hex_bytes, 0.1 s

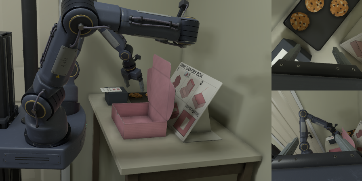R 66 104 1117, -40 7 91, 88 33 35, 110. L 26 484 1654, 26 91 31, 77 0 -64, 97. Base. Camera 587, 2 29 96, 100 -6 0

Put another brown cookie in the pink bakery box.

8018018048008008000008DF74C87F86280C7451E9800800800
